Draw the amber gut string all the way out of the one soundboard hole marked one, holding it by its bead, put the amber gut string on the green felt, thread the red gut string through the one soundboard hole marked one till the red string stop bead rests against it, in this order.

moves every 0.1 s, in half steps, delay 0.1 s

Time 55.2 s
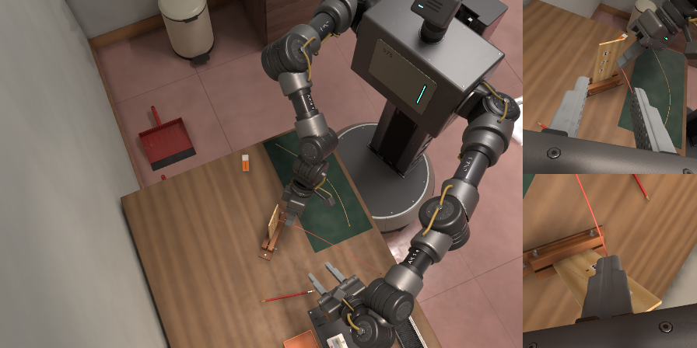C566 R502851362473584454477448418000e501762444 L519810320453550573584500554041e591780340

hold
R500498500
hold
R497500500
R496502502
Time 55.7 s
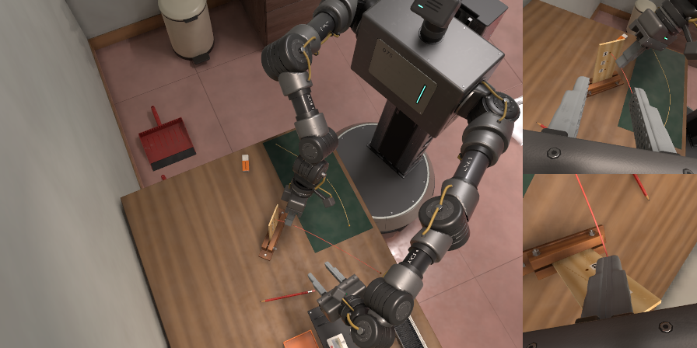C566 R502851362473584454477448418000e501761444 L519810320453550573584500554041e591780340

R495502504
R492500504
R491500506
R488502506
R485502506
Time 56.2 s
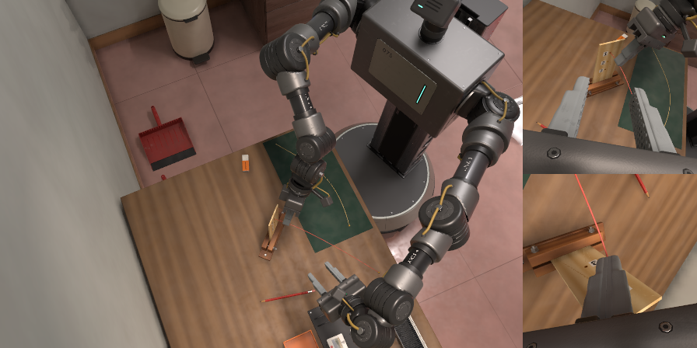C566 R500852363473584454477448418000e500762445 L519810320453550573584500554041e591780340

R485502506
hold
hold
R500500500
hold
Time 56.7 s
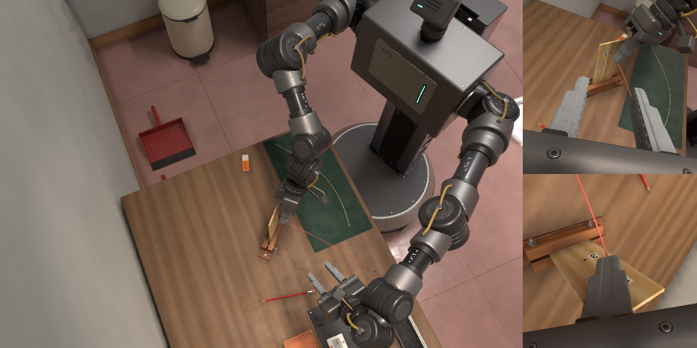C566 R497852364473585454477448418000e498762446 L519810320453550573584500554041e591780340

hold
hold
R494500501
R489502504502502501500
R486502505502504501500
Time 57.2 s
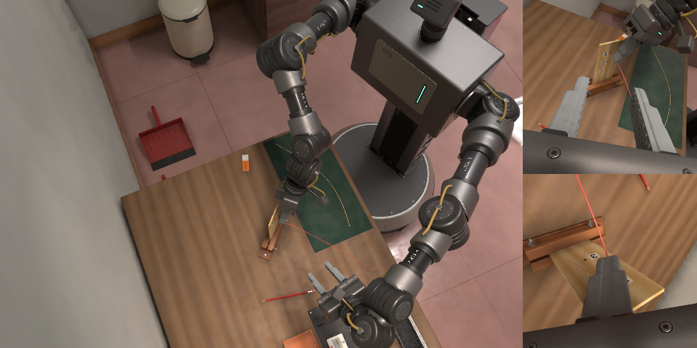C566 R497852364473584454477448418000e498762446 L519810320453550573584500554041e591780340

R486502505500504503513
hold
hold
R499500502
R502496501498500499503
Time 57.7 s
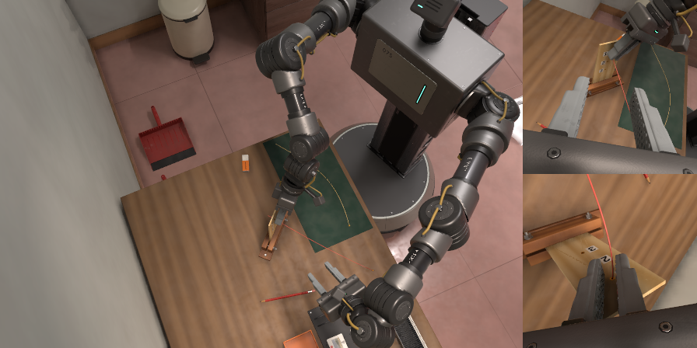C566 R495853365471584455476448418013e498762446 L519810320453550573584500554041e591780340

R506480505
R511458508500500497504
R515436514498500496500
R515424516496500495504e499448534
R506430519495500494500e493452540
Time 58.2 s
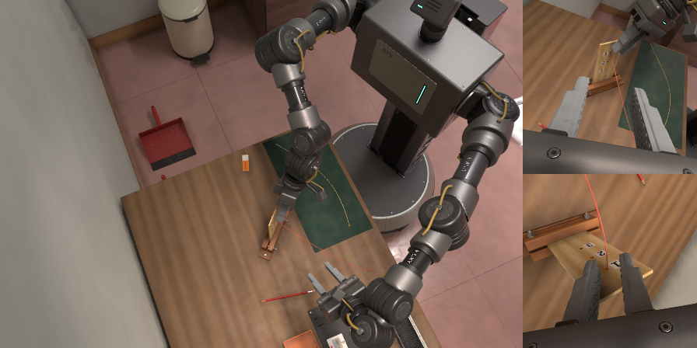C566 R496845366472584454475447419020e497757450 L519810320453550573584500554041e591780340

R492444521496498492504e482464544
R464468525496498492500
R441490526496500492500
R441516516495500494500
R459538502495498494500
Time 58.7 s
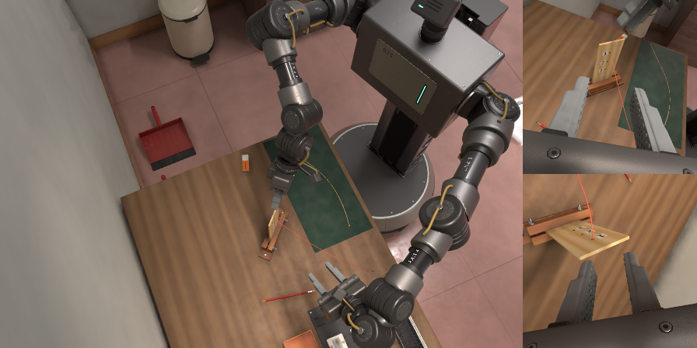C566 R489834372478584450472446421028e488752462 L519810320453550573584500555041e591780340

R481560486495498494500
R492574477495500494500e482556481
R505572474496500495500
R508560476498500496500
R508542483497500498500
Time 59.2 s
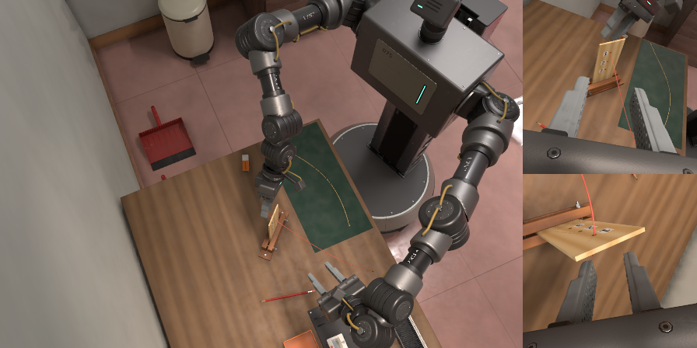C566 R486849368483583447469444423028e484765458 L519810320453550573584500555041e591780340

R506524492
R505510496
hold
hold
R500498500
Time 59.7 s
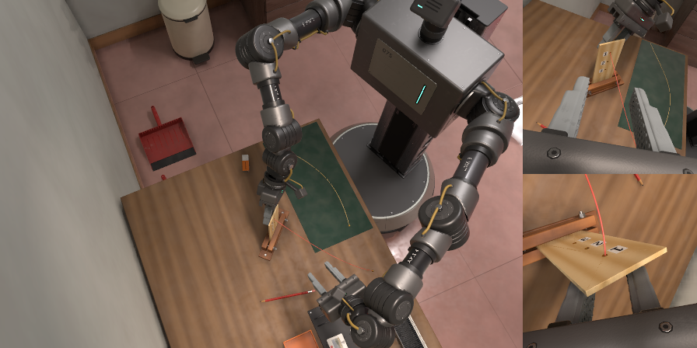C566 R487854366484583446469444423028e484768457 L519810320453550573584500554041e591780340

hold
hold
R500500500500500500472
hold
R500500500
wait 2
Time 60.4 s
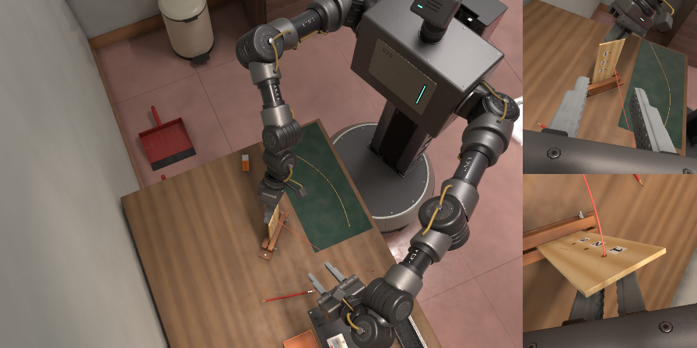C566 R487854366484583446469444423000e484768457 L519810320453550573584500554041e591781340

hold
R499500502
R488500506
R473500512
R457502518
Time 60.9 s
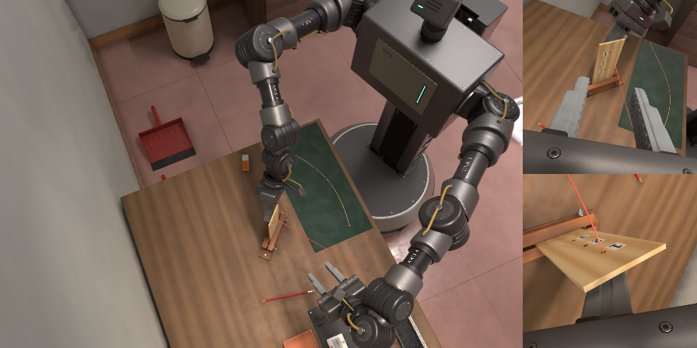C566 R485854367484583446469444423000e483768458 L519810320453550573584500554041e591781340

R446504522
R432514527502502501500
R424524531504504505500e468528529
R415536536504506508500e468538526
R414542538504506511500e467548528
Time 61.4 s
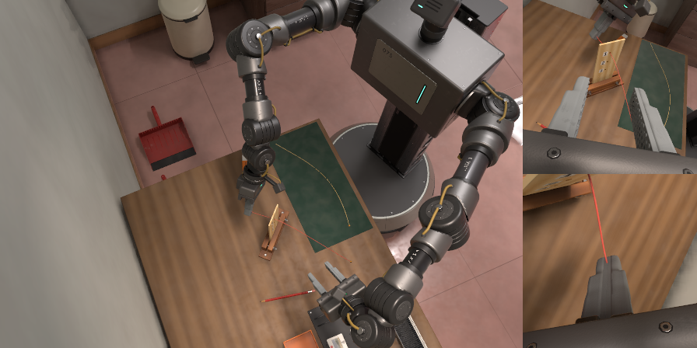C566 R467859374480583448469444423000e475773465 L519810320453550573584500555041e591780340

R410546540504508511500
R410546537504508511500
R410546537504508511500e478548523
R412546537506508509500e480548523
R411546538506508509500
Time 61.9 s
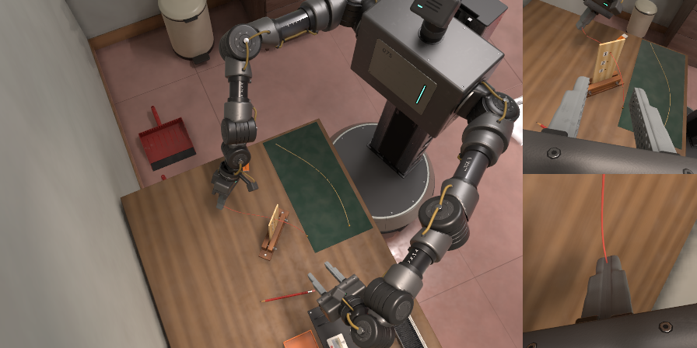C566 R445871383469583453469445423000e469785471 L519810320453550573584500555041e591781340

R410544537504506511500
R411546538504506511500e487552518
R413546539504508511500
R411546538504508511500
R414542535504508511500e500552503
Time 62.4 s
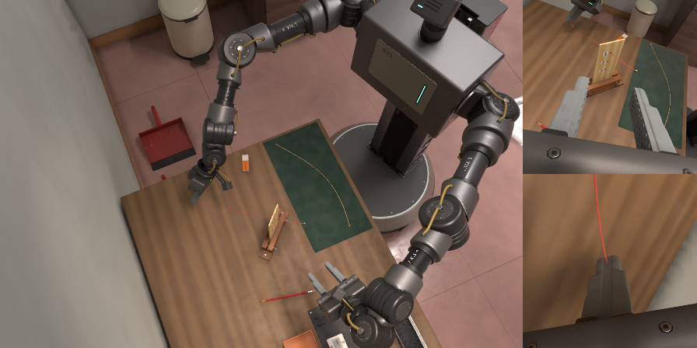C566 R422882393459582459469445422000e467797474 L519810320453550573584500555041e591780340

R430536530504506508500
R449526524502504507500
R473512512
R489502504
R500498500500502500500
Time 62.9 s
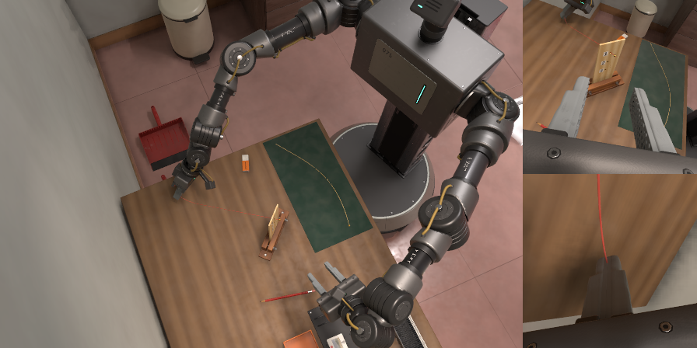C566 R410888397455580462469446422000e467804474 L519810320453550573584500554041e591780340

hold
R501500498
hold
hold
R495502504
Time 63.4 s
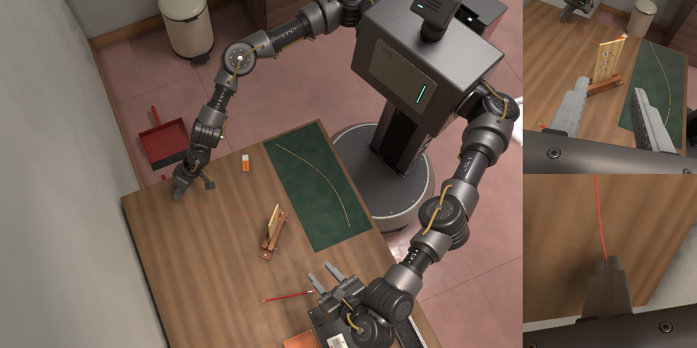C566 R410888397454581462468446422000e467805474 L519810320453550573584500554041e591780340

R488504506
R485506506
R489506504
R493504502
R496500502
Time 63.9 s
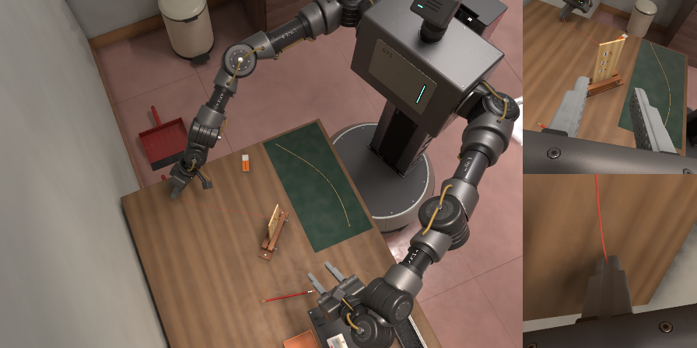C566 R407890398454581462468446422000e467806473 L519810320453550573584500554041e591780340

hold
hold
hold
hold
R508496496
R516492495
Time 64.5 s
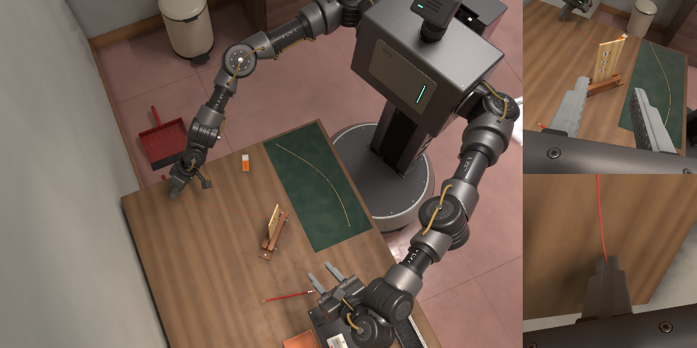C566 R407889399454581462468446422000e467806473 L519810320453550573584500554041e591780340

R522490491
R520490493
hold
R504498498
hold
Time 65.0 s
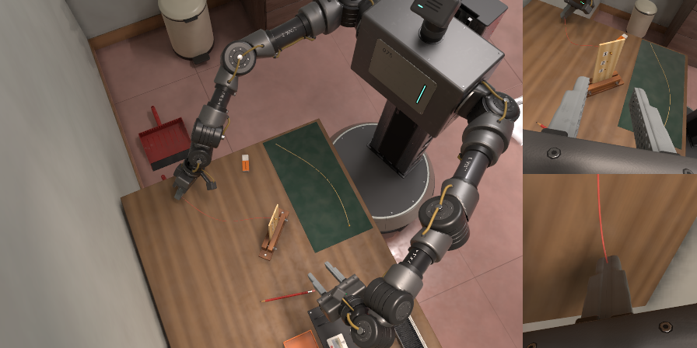C566 R411887397454581462468446422000e467804474 L519810320453550573584500554041e591780340

hold
hold
hold
R495502504
R488506506
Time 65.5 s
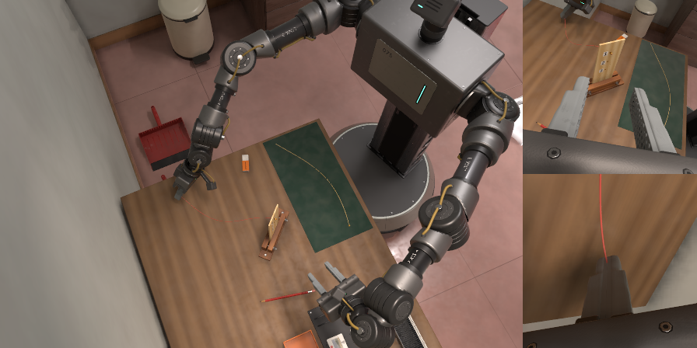C566 R411888397454581462468446422000e467804474 L519810320453550573584500554041e591780340

R484508508
R485506506
R488504506
R492504504
R493502502
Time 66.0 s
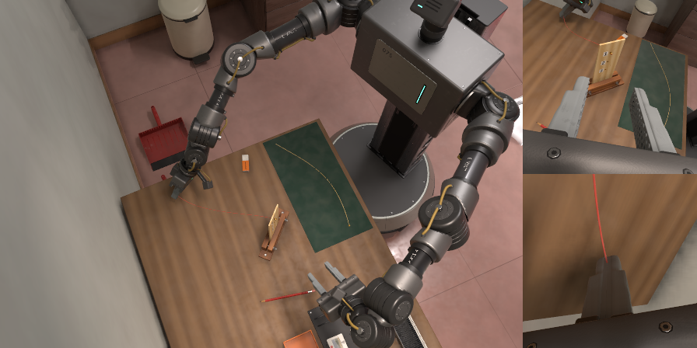C566 R408889398455581462468446422000e467806474 L519810320453550573584500554041e591780340

hold
R497500500
hold
hold
hold
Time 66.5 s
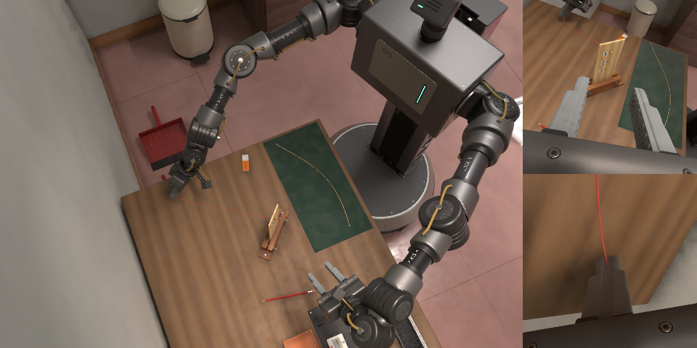C566 R407890399454581462468446422000e467807473 L519810320453550573584500554041e591780340

hold
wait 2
R503498500
hold
R503498500
R504498498
